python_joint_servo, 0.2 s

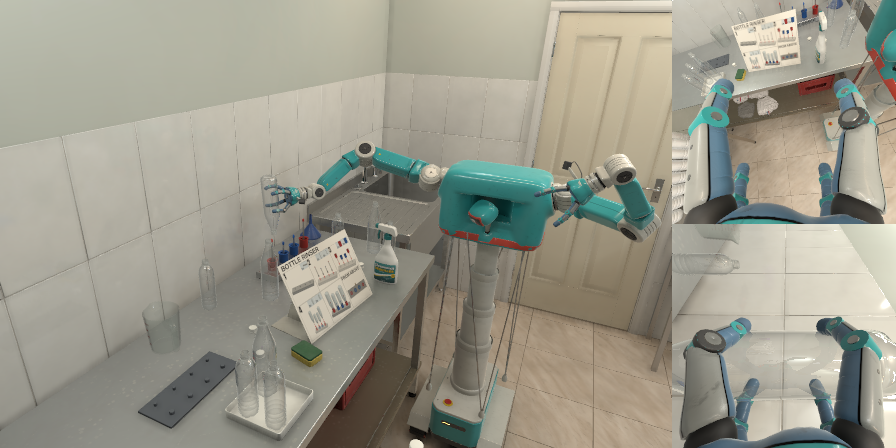R joints 48 107 -88 77 -50 -32 -143, 447 -842 364, 83 -55 -2, -38 -60 71, 94, tips 0 -53 123, 53 0 123, 0 54 123, -53 0 123. L joints 73 61 -18 88 -61 97 -91, 456 227 534, 7 -74 -67, -86 -39 34, 126, tips 0 73 123, 73 0 123, 0 -73 123, -73 0 123. Torso joints 565. Base. Camera 1976 270 1041, -82 -43 -39, -47 88 1
right.servo_j([0.833, 1.867, -1.536, 1.345, -0.867, -0.557, -2.504])
right.gripper.move(0.094)
right.move_thumb(0.000, -0.053, 0.123)
right.move_index(0.053, 0.000, 0.123)
right.move_middle(0.000, 0.054, 0.123)
right.move_ring(-0.053, 0.000, 0.123)
left.servo_j([1.268, 1.058, -0.317, 1.530, -1.071, 1.700, -1.594])
left.gripper.move(0.126)
left.move_thumb(0.000, 0.073, 0.123)
left.move_index(0.073, 0.000, 0.123)
left.move_middle(0.000, -0.073, 0.123)
left.move_ring(-0.073, 0.000, 0.123)
torso.move(0.565)
base.move(0.000, 0.000, 0.000)

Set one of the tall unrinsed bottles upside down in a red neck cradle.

right.servo_j([0.811, 1.808, -1.542, 1.283, -0.894, -0.585, -2.467])
right.gripper.move(0.079)
right.move_thumb(0.000, -0.046, 0.124)
right.move_index(0.040, -0.004, 0.123)
right.move_middle(0.001, 0.044, 0.123)
right.move_ring(-0.042, -0.004, 0.123)
left.servo_j([1.269, 1.057, -0.319, 1.529, -1.072, 1.700, -1.594])
